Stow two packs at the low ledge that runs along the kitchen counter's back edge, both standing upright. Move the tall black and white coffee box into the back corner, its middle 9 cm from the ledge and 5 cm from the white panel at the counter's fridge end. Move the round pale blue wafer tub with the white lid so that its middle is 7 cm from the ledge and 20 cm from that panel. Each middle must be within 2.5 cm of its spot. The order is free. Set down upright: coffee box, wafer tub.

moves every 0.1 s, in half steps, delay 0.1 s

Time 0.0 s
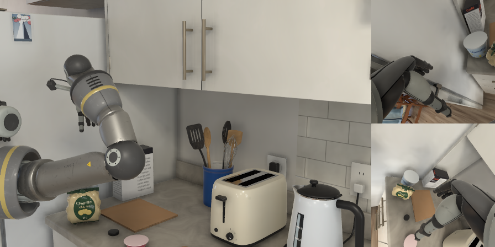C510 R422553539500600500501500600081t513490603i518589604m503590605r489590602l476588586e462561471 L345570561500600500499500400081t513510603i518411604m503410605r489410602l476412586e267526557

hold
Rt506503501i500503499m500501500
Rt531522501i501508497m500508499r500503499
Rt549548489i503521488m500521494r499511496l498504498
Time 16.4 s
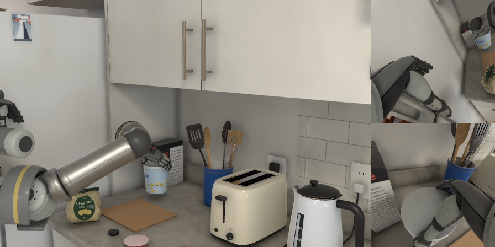C510 R465614645503586551600499495081t513480598i518598599m504596601r490592601l477591583e459569547 L354557564517597519486521403081t513510603i518411604m503410605r489410602l476412586e274538567

Rr501497501
hold
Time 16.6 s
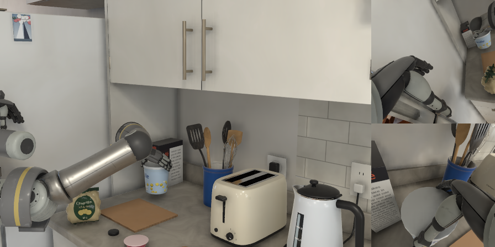C510 R465615645503586551600499495081t513480598i518598599m504596601r490592601l477591583e459570547 L354557564517597519486521403081t513510603i518411604m503410605r489410602l476412586e275538568

hold
hold
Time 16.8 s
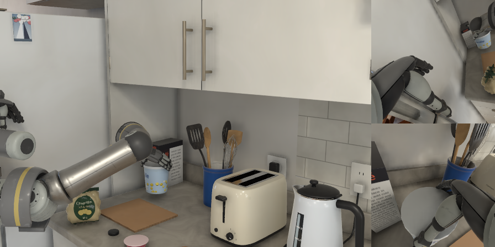C510 R465614645503586551600499495081t512480598i518598599m504596601r490592601l477591583e459570547 L354557563517597519486522403081t513510603i518411604m503410605r489410602l476412586e275538568

hold
R508498502500502500500
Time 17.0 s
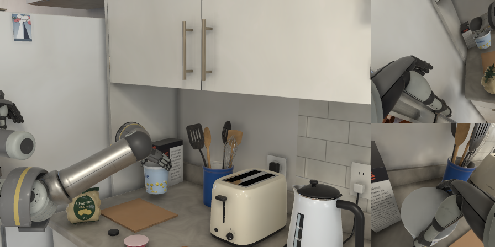C510 R465615645503586551600499495081t512480598i518598599m504596601r490592601l477591583e459570547 L354557564517597519486521403081t513510603i518411604m503410605r489410602l476412586e275538568

R519496503
R528500507500502500500t501536508m503486502r501496501
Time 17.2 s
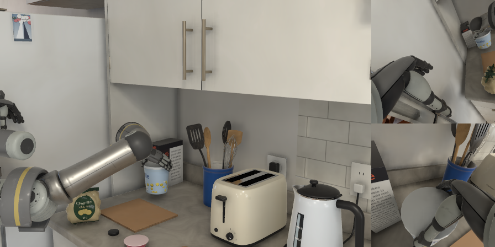C510 R466614645504586551600499494081t512480598i518598599m504596601r490592601l477591583e459570547 L354557564517597519486521403081t513510603i518411604m503410605r489410602l476412586e275538568

R535502510500504500500
R540498513500504500500
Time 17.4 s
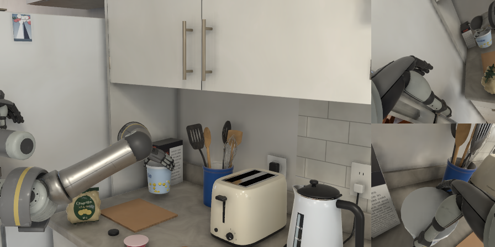C510 R470615646504586551600499493081t513480598i518598599m503596601r490592601l477591583e459570548 L354557564517597519486521403081t513510603i518411604m503410605r489410602l476412586e274538568

R548498517500506500500r501495502
R556500523500506500500
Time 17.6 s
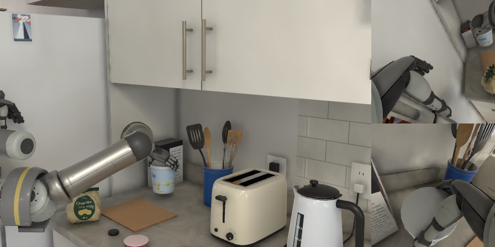C510 R474615648505586551600499491081t513480598i518598599m503596601r490592601l477591583e458571550 L354557564517597519486521403081t513510603i518411604m503410605r489410602l476412586e274538568

R561500530500508500500
R563500535500508500500i495473506r501499500
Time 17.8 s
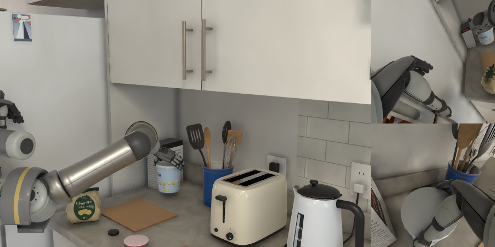C510 R481615651506586551599500489081t513479598i518598599m503596601r490592601l477591583e456571553 L354557564517597519486521403081t513510603i518411604m503410605r489410602l476412586e274538568

R562500537502508501500
R558502537502510501500
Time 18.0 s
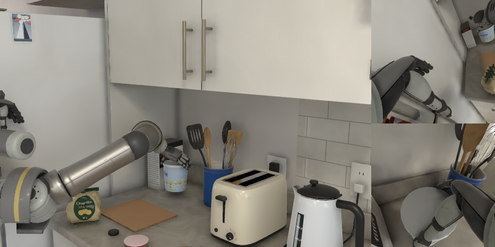C510 R488615655507586550599500486081t513479598i518598599m503596601r490592601l477591583e454572559 L354557564517597519486521403081t513510603i518411604m503410605r489410602l476412586e274538568

R551506536501510498500r501495502
R541510534501512498500
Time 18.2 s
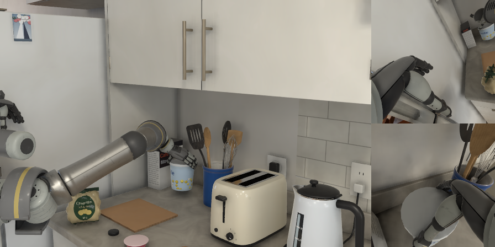C510 R494616659509586550598500482081t513479598i518598599m503596601r490593601l477591583e450574565 L355557564517597519486521403081t513510603i518411604m503410605r489410602l476412586e275538568

R534512530500512500500
R523516520500512500500r501500500
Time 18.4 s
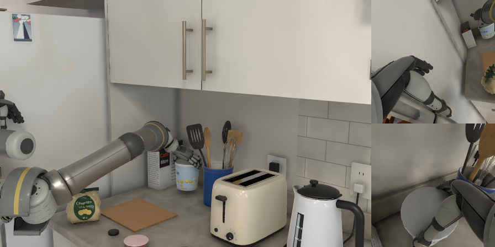C510 R499617663511586550597500477081t513479598i518598599m503596601r490592601l477591583e446578572 L355557564517597519486521403081t513510603i518411604m503410605r489410602l476412586e275538568

R514520511501512498500
R506518505501510498500
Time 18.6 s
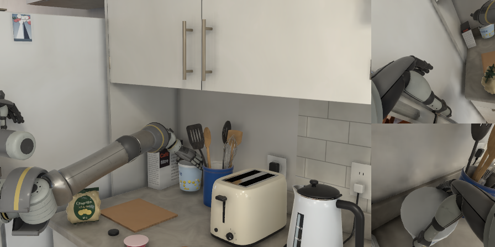C510 R501620665514586549596500473081t513479598i518598599m503596601r490593601l477591583e444581576 L355557564516597519486521403081t513510603i518411604m503410605r489410602l476412586e275538568

R502512501500506500500i496473506r501497501
R500506500
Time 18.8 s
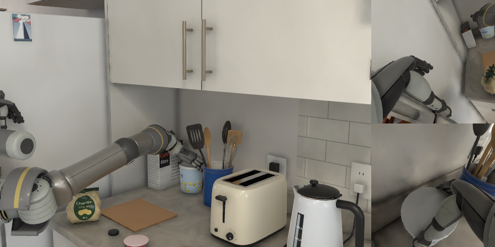C510 R502622666516586549595500470081t513479598i518598599m503596601r490593601l477591583e443582577 L354557564517597519486521403081t513510603i518411604m503410605r489410602l476412586e275538568

hold
hold
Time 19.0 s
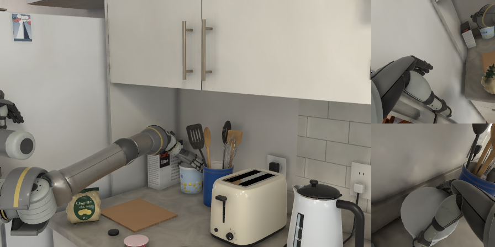C510 R502622666516586549595500469081t513479598i518598599m503596601r490593601l477591583e443583577 L354557564517597519486521403081t513510603i518411604m503410605r489410602l476412586e274538568

R500500500
hold
hold
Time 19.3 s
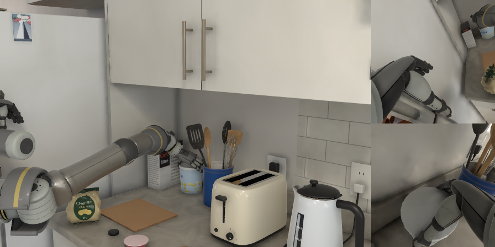C510 R502622666516586549595500469081t513479598i518598599m503596601r490593601l477591583e443582577 L354557564517597519486521403081t513510603i518411604m503410605r489410602l476412586e274539568

hold
R500498500500500500500
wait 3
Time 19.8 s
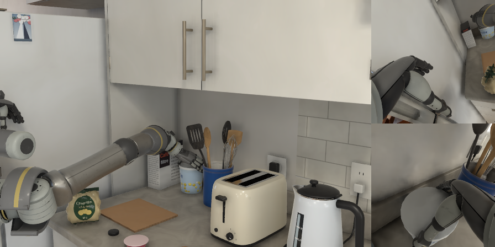C510 R502622666516586549595500469081t513479598i518598599m503596601r489593601l477591583e443582577 L354557564517597519486521403081t513510603i518411604m503410605r489410602l476412586e274539568

Rt500536508i498474506m502488502r500498500
R500500500t499517506i498488504m502494501r500499500
Rt500499500i499500500m501500500r500501500
Ri500501500m500501500l500501499
Rt500500499i499500500m500500499r500501500
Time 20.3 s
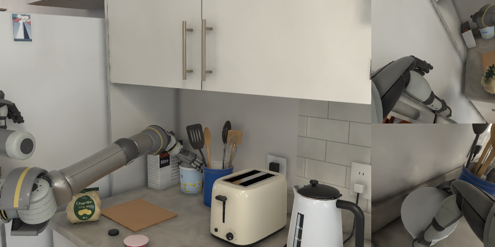C510 R502622666516586549595500469081t513477597i518600598m503597601r489594601l477591583e443582577 L354557564517597519486521403081t513510603i518411604m503410605r489410602l476412586e274538568

Rt498500499i499500499m500500499r500501499l500502499
Ri499500499m501501499r500502499l500502498
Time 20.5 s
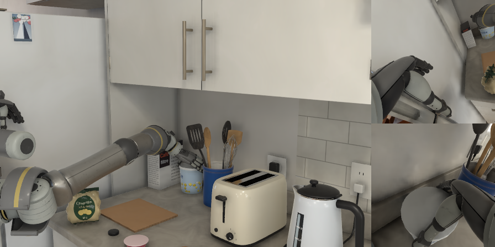C510 R502622666516586549595500469081t512477597i518600597m502598600r489594600l476593582e443582577 L354557564517597519486521403081t513510603i518411604m503410605r489410602l476412586e274538568

Rt499495496i500505496m501506496r501505496l500505496
Rt499493493i500509492m501511492r501508494l499509491
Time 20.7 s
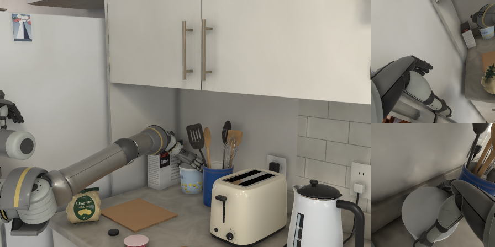C510 R502622666516586549595500469081t511476596i518602596m503600599r489596599l477594582e443582577 L354557564517597519486521403081t513510603i518411604m503410605r489410602l476412586e274538568

Rt501494493m501511491r500511492
Rt501498497i500504497m500505496r500509493
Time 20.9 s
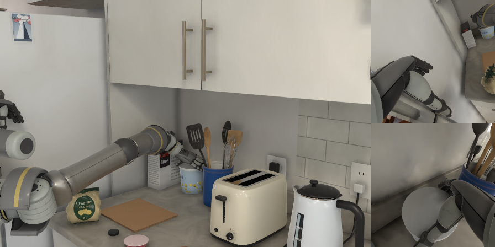C510 R502622666516586549595500469081t511470590i518608591m503608593r490603594l476600576e443582577 L354557564517597519486521403081t513510603i518411604m503410605r489410602l476412586e274538568

R500492500t502501501i500499502
R500478500t501501502m500498502r500502498l499503497
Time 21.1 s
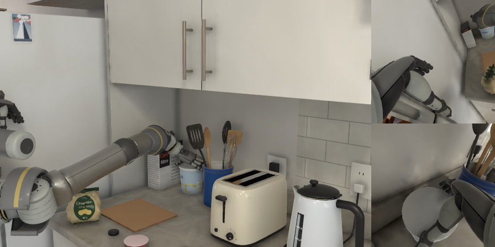C510 R502621666516586549595500469081t512470590i518609591m503609592r490607591l476601575e443582577 L354557564517597519486521403081t513510603i518411604m503410605r489410602l476412586e274539568

R485466495
R461460488
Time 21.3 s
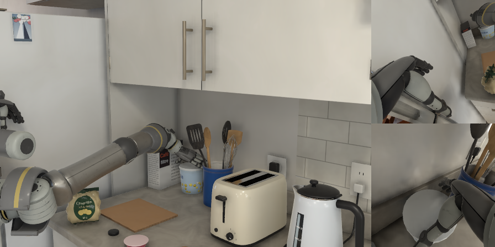C510 R500617665516586549595500470081t513471592i518607592m503608593r490608590l475603573e443580576 L354557564517597519486521403081t513510603i518411604m503410605r489410602l476412586e274539568

R436470476
R415492465
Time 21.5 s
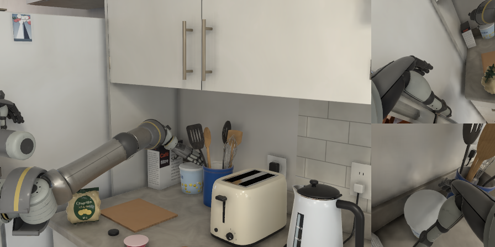C510 R494614663516586549595500469081t513471592i518607592m503608593r490608590l475603572e445573571 L354557564517597519486521403081t513510603i518411604m503410605r489410602l476412586e274538568

R405506458e524458443
R403508453e520470450 Le500500500
